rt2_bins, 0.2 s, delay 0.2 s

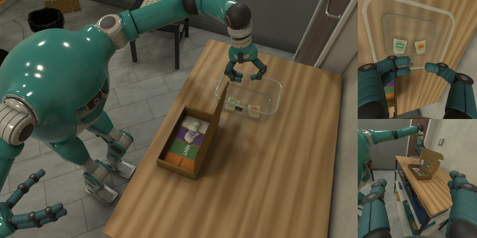R 328 -346 176, 38 92 -7, 90 -34 28, 126, tips 0 -75 146, 12 74 147, -12 74 147. L 621 274 146, 31 1 -95, 94 16 31, 26, tips 0 23 129, 12 -21 130, -12 -21 131. Base. Camera 717 -402 818, -27 51 -82, 88 47 1

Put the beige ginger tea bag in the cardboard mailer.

0 128 128 128 128 128 128 0 128 128 128 128 128 128 128 128 128 133 128 116 128 128 128 208 128 128 129 128 129 128 128 128 129 128 128 128
